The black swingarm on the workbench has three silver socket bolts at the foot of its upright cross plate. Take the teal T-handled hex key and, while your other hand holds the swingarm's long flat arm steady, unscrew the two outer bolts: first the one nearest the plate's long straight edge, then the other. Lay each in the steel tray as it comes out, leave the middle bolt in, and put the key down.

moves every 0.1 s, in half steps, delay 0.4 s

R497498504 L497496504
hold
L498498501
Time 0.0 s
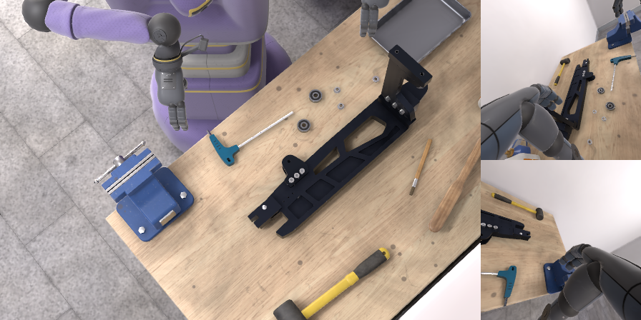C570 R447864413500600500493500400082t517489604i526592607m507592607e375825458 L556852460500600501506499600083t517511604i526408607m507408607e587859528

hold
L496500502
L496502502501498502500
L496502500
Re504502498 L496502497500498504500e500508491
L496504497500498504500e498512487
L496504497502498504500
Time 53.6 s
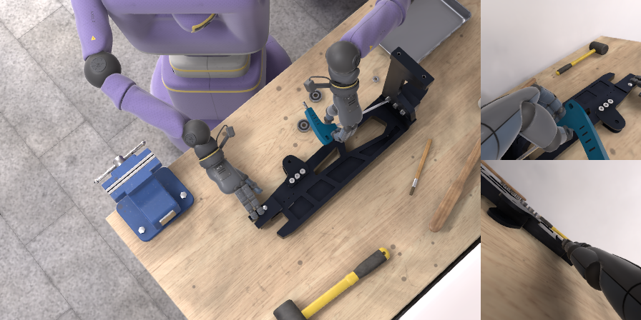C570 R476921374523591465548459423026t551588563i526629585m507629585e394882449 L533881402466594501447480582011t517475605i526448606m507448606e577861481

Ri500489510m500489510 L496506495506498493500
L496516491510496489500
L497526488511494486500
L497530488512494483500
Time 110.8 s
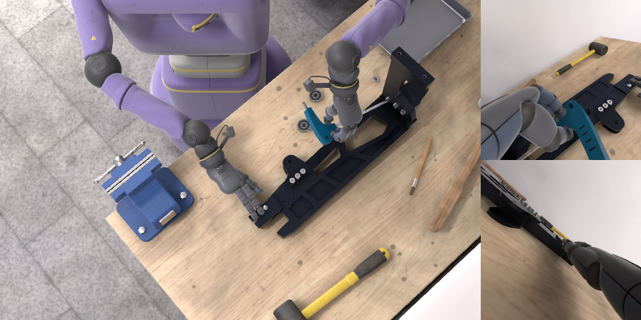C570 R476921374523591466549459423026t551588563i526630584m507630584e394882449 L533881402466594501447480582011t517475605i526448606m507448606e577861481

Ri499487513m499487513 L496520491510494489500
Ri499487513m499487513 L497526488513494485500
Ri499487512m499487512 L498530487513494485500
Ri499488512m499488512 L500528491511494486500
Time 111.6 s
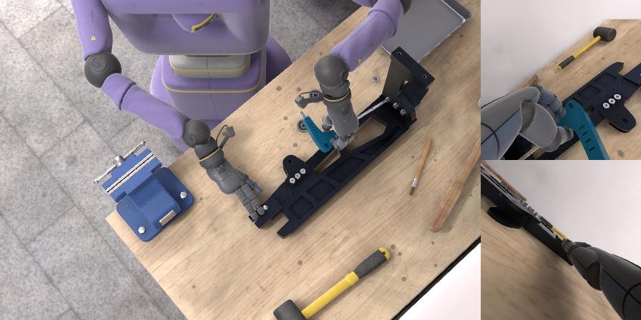C570 R476921374523591466549459423026t551588563i526630585m507630585e394882449 L532888399480597511440479577011t518475605i526448606m507448606e572860473

Ri499487513m499487513 Lt504463481
Ri499486513m499486513
Ri499486513m499487513 L502498504
Ri499487513m499487513 L498498501
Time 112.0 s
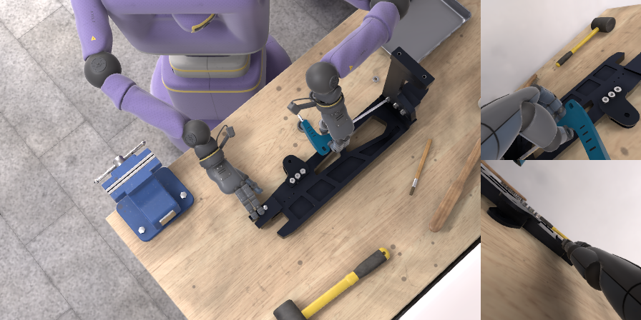C570 R476921374523591466549459423026t551588563i526630584m507630584e394882449 L531891399485598513441481578011t518475605i526448606m507448606e571861471

Ri499487513m499487513 L495498498
Ri499487513m499487513 L488496497500502500500
Ri499487513m499487513 L479494497498506501500
Ri499487513m499487513 L472492502497510504500e496492495
Ri499487513m499487512 L471492509497514508500
Ri499488512m499488512 L476490514497514508500
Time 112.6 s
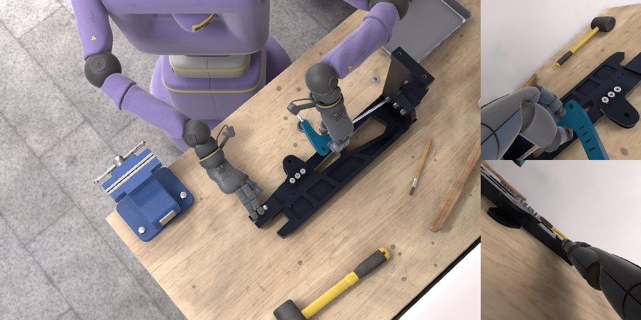C570 R476921374523591466549459423026t551588563i526630585m507630585e394882449 L531891399486598513441481578011t517475605i526448606m507448606e570861470

Ri499488512m499488512 L481492511498512505500
Ri499488512m499488512
Ri499488512m499488512
Ri499488511m499488511
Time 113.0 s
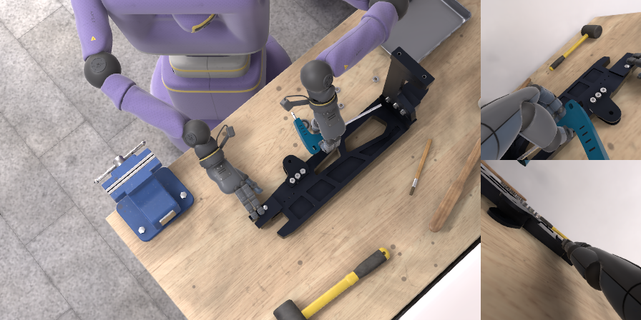C570 R476921374523591466549459423026t551588563i526630585m507630585e394882449 L525890401482598512450480584011t517475605i526448606m507448606e571860471

Ri499488511m499488511
Ri499488512m499488512 L501494502498498501500
Ri499487512m499488512 L517480503494494510500
Ri499487512m499487512 L535466503489490519500
Ri499487513m499487512 L541462503488490521500
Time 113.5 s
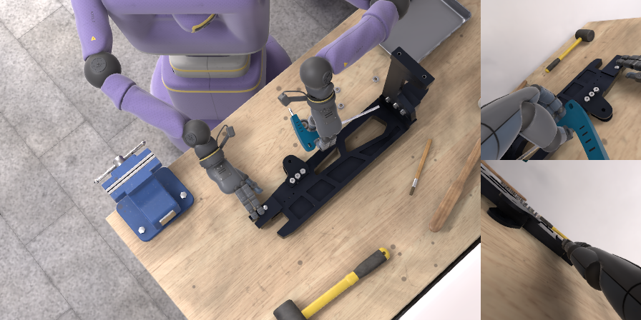C570 R476921374523591466549459423026t551588563i526630584m507630584e394882449 L524890401482598513451480585011t517475605i526448606m507448606e571860471

Ri499487512m499487512 L536466501488490517500
Ri499487513m499487513 L521478501494494510500
Ri499486513m499487513 L509490505
Ri499486513m499486513 L502496504
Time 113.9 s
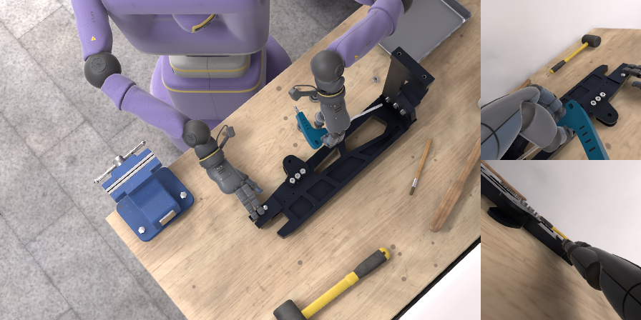C570 R476921374523591466549459423026t551588563i526630584m507630584e394882449 L530884401471596505448480583011t517475605i526448606m507448606e575861477

Ri499487513m499487513 L500496504
Ri499487513m499487513 L501494506
Ri499487513m499487513 L501490506
Ri499487513m499487513 L500488504
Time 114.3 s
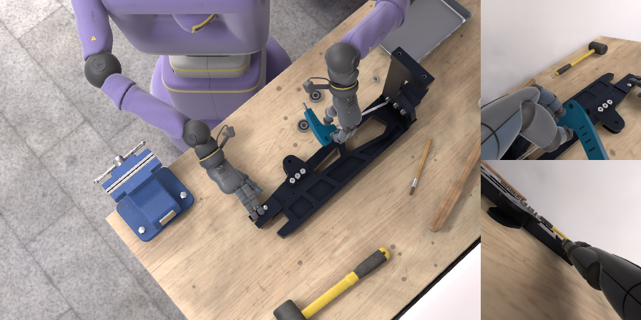C570 R476921374523591466549459423026t551588563i526630584m507630584e394882449 L533882401467594502447480583011t517475605i526448606m507448606e577861480

Ri499487513m499487513 L500490504
Ri499487513m499487513 L496496502501498497500
Ri499487512m499487512 L496504497505496496500
Ri499488512m499488512 L496518491508496489500
